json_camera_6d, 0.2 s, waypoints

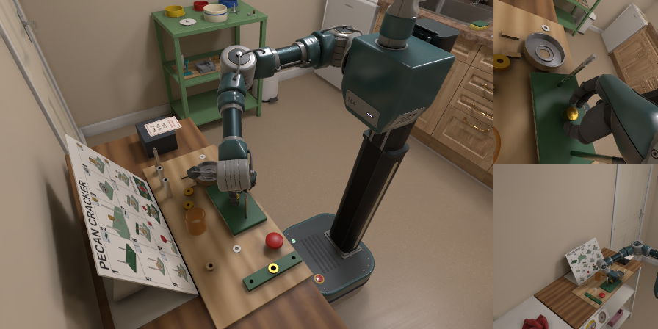R -32 92 894, -1 72 69, 13 -68 72, 32, tips 15 23 124, 24 71 125, 7 71 125, -10 40 66, -21 39 60. Base. Camera 746, 2 -71 -70
{"arm": {"position": [-0.032, 0.092, 0.894], "rotation": [-0.991, -0.100, 0.090, 0.134, -0.683, 0.718], "gripper": 0.032, "thumb": [0.015, 0.023, 0.124], "index": [0.024, 0.071, 0.125], "middle": [0.007, 0.071, 0.125], "ring": [-0.010, 0.040, 0.066], "little": [-0.021, 0.039, 0.060]}, "base": [0.000, 0.000, 0.000]}

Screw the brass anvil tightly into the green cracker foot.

{"arm": {"position": [-0.033, 0.092, 0.894], "rotation": [-0.938, 0.225, -0.265, -0.347, -0.656, 0.670], "gripper": 0.033, "thumb": [0.015, 0.023, 0.124], "index": [0.024, 0.071, 0.125], "middle": [0.007, 0.071, 0.125], "ring": [-0.010, 0.040, 0.066], "little": [-0.022, 0.039, 0.059]}, "base": [0.000, 0.000, 0.000]}
